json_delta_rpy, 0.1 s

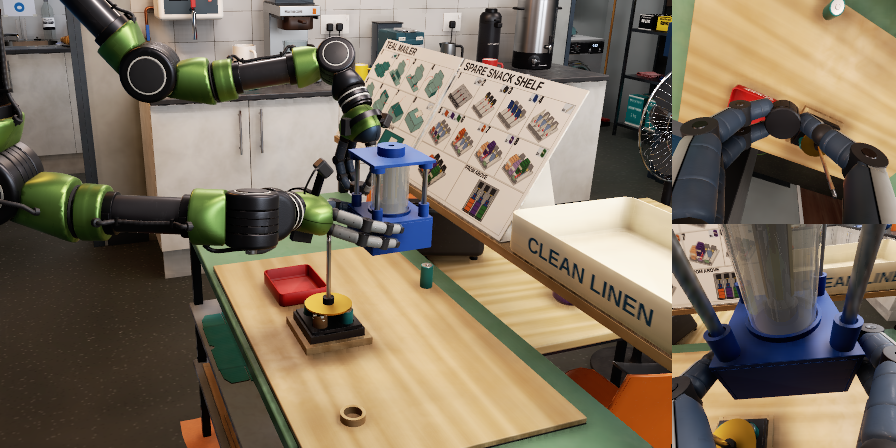R 588 -265 258, 97 1 -26, 1 -100 -1, 93, tips 0 -54 145, 12 56 147, -12 56 147. L 663 -12 238, 0 0 -100, 34 -94 0, 22, tips 0 20 145, 12 -18 146, -12 -19 145. Base. Camera 166 -1206 644, 33 87 -35, 94 -35 1

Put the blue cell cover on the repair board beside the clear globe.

{"right": {"position": {"x": 6.5, "y": -12.3, "z": -0.6}, "grip": 0.62}, "left": {"grip": 0.05}}
